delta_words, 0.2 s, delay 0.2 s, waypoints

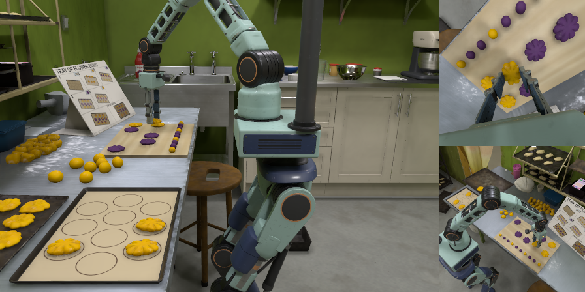R -265 348 1522, -1 100 1, -37 1 -93, 41. Base. Camera 419, 0 29 96, 100 -1 0

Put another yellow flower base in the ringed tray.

R up 4 near 4 tipaway 0 B500501500
